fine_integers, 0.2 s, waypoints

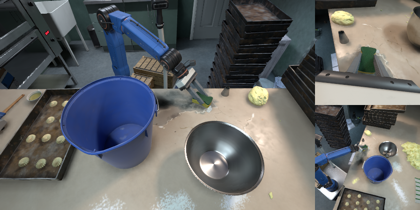R 492 635 25, 13 74 -66, 98 -18 0, 45. Camera 1078 652 637, -57 -29 -76, -39 92 -6
49231,63548,2501,-18872,-15798,-8579,4515

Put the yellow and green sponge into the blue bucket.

49090,65883,2335,-18860,-15807,-8506,4400
